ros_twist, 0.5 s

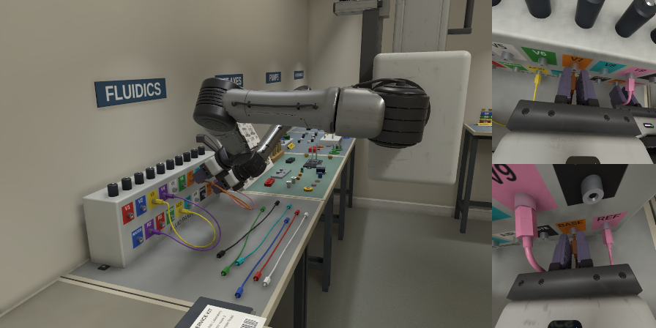R 626 -197 70, 82 1 -58, 1 -100 -1, 13. L 625 -62 151, 82 0 -58, 0 -100 0, 13. Base. Camera 52 976 494, 35 -90 -25, -93 -36 -2

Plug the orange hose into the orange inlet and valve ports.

right_twist: {linear: {x: 0.045, y: -0.004, z: 0.009}, angular: {x: -0.01, y: -0.04, z: -0.01}}
right_gripper: {position: 0.000}
left_twist: {linear: {x: 0.025, y: 0.000, z: -0.001}, angular: {x: 0.00, y: -0.02, z: 0.00}}
left_gripper: {position: 0.000}
cmd_vel: {linear: {x: 0.000, y: 0.000}, angular: {z: 0.000}}
